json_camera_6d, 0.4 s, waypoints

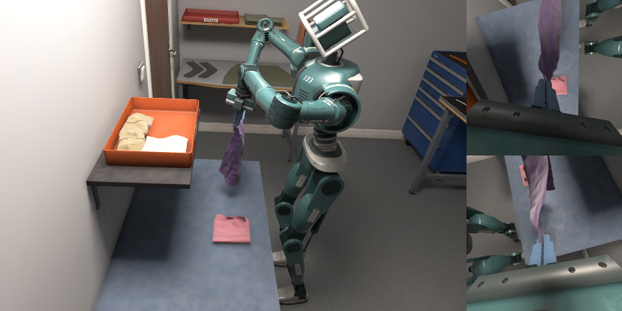R 33 -154 1608, -15 99 -3, -99 -15 -4, 2. L 13 -132 1338, -20 79 58, 91 37 -18, 2. Base. Camera 1028, 6 -83 -56
{"right": {"position": [0.033, -0.154, 1.608], "rotation": [0.045, -0.024, -0.999, -0.988, -0.148, -0.041], "gripper": 0.002}, "left": {"position": [0.013, -0.132, 1.338], "rotation": [0.359, -0.497, 0.790, 0.912, 0.368, -0.182], "gripper": 0.002}, "base": [0.000, 0.000, 0.000]}

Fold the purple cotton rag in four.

{"right": {"position": [0.030, -0.187, 1.594], "rotation": [0.039, 0.145, -0.989, -0.982, -0.177, -0.065], "gripper": 0.000}, "left": {"position": [0.018, -0.118, 1.332], "rotation": [0.356, -0.498, 0.791, 0.913, 0.368, -0.179], "gripper": 0.000}, "base": [0.000, 0.000, 0.000]}
